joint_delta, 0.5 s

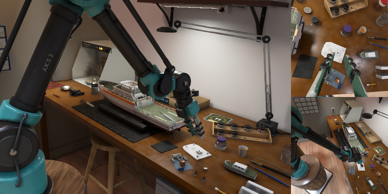R joints -37 27 139 -5 64 -5, 758 355 809, 40 21 -89, 66 -74 12, 34. Camera 598 -612 1280, -6 94 -32, 100 8 5

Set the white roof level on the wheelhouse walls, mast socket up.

R509540537527475587500
